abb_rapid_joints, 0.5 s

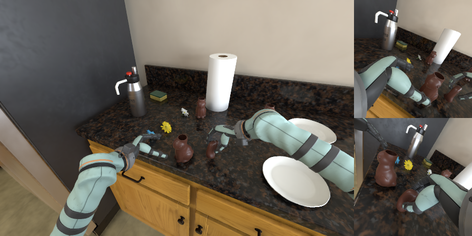R joints 72 40 -50 86 97 -62 33, 575 0 961, -13 35 -93, 74 66 14, 25, tips 14 18 104, 18 57 106, 4 56 105. L joints 19 25 -1 135 48 -82 108, 502 169 1005, 47 -78 -42, -85 -52 0, 81, tips 12 9 104, 17 -85 105, 3 -88 106. Torso joints 221. Camera 165 22 1362, 80 21 -57, 23 -97 -4
T_ROB_R: MoveAbsJ [71.8,39.6,-49.7,86.4,96.6,-61.6,32.9], vmax, fine, tool0;
T_ROB_R: g_MoveTo 25.3;
T_ROB_R: Set_thumb [13.5,18.2,104.3];
T_ROB_R: Set_index [17.9,56.5,105.7];
T_ROB_R: Set_middle [3.5,55.7,105.5];
T_ROB_L: MoveAbsJ [19.3,24.6,-1.0,135.4,47.7,-82.1,108.3], vmax, fine, tool0;
T_ROB_L: g_MoveTo 80.6;
T_ROB_L: Set_thumb [12.5,9.1,103.6];
T_ROB_L: Set_index [17.2,-85.4,105.4];
T_ROB_L: Set_middle [3.3,-87.6,105.6];
Set_torso [220.7];

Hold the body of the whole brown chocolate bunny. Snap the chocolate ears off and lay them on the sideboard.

T_ROB_R: MoveAbsJ [75.2,42.1,-48.2,86.2,101.9,-65.4,33.6], vmax, fine, tool0;
T_ROB_R: g_MoveTo 57.0;
T_ROB_R: Set_thumb [12.5,4.1,104.3];
T_ROB_R: Set_index [17.9,73.8,105.7];
T_ROB_R: Set_middle [3.5,74.0,105.4];
T_ROB_L: MoveAbsJ [18.5,28.4,3.7,138.3,54.4,-84.7,110.0], vmax, fine, tool0;
T_ROB_L: Set_thumb [12.5,9.4,104.2];
T_ROB_L: Set_index [17.3,-87.5,105.3];
T_ROB_L: Set_middle [3.4,-87.8,105.5];
